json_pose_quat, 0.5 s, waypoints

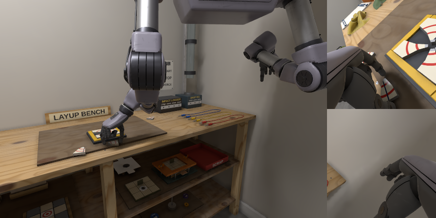R 329 -401 293, 20 -20 -96, 64 -71 28, 96, tips 15 -12 123, 26 105 124, 5 106 125, -16 106 122, -40 102 103. L 147 393 26, 0 2 -100, 31 -95 -2, 34, tips 15 -13 125, 24 -80 126, 5 -44 74, -11 -40 66, -27 -37 60. Base. Camera -583 233 338, 97 -8 -23, -9 -100 0
{"right": {"position": [0.329, -0.401, 0.293], "rotation": [0.130, 0.923, 0.357, 0.057], "gripper": 0.096, "thumb": [0.015, -0.012, 0.123], "index": [0.026, 0.105, 0.124], "middle": [0.005, 0.106, 0.125], "ring": [-0.016, 0.106, 0.122], "little": [-0.040, 0.102, 0.103]}, "left": {"position": [0.147, 0.393, 0.026], "rotation": [0.012, -0.988, -0.155, -0.001], "gripper": 0.034, "thumb": [0.015, -0.013, 0.125], "index": [0.024, -0.080, 0.126], "middle": [0.005, -0.044, 0.074], "ring": [-0.011, -0.040, 0.066], "little": [-0.027, -0.037, 0.060]}, "base": [0.000, 0.000, 0.000]}

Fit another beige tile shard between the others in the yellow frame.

{"left": {"position": [0.147, 0.393, 0.024], "rotation": [0.011, -0.988, -0.155, -0.001], "gripper": 0.025, "thumb": [0.015, -0.019, 0.125], "index": [0.023, -0.074, 0.126]}}
